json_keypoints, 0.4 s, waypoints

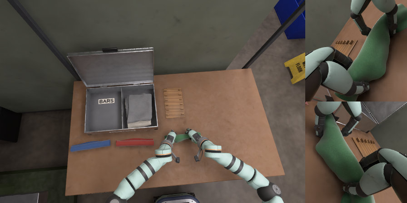R 634 -49 869, 15 8 -99, 88 45 17, 15, tips 14 24 105, 18 54 106, 4 49 105. L 634 52 868, 14 -8 -99, -88 45 -16, 14, tips 14 -23 105, 18 -50 107, 4 -49 105. Base. Camera 489 180 1891, 34 -4 -94, -9 -100 0
{"right": {"points": [615.3, -57.8, 986.9, 618.0, -56.7, 865.7, 649.1, -40.9, 871.6], "thumb": [14.4, 23.6, 105.5], "index": [17.6, 53.7, 106.1], "middle": [3.7, 49.4, 104.8]}, "left": {"points": [617.4, 61.4, 986.3, 619.1, 59.4, 865.1, 649.1, 43.9, 870.6], "thumb": [14.3, -22.7, 105.3], "index": [17.6, -50.0, 106.6], "middle": [3.7, -49.1, 105.1]}, "base": [0.0, 0.0, 0.000]}

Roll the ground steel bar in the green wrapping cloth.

{"right": {"points": [625.5, -49.0, 985.8, 617.9, -52.8, 865.6, 636.4, -43.6, 865.9], "thumb": [13.0, 29.3, 104.5], "index": [17.6, 49.7, 105.2]}, "left": {"points": [626.9, 52.9, 984.9, 618.8, 55.7, 864.8, 636.5, 46.4, 865.0], "thumb": [12.4, -26.2, 104.0], "index": [17.5, -45.5, 105.4], "middle": [3.7, -49.2, 105.1]}, "base": [-0.2, -0.1, 0.000]}
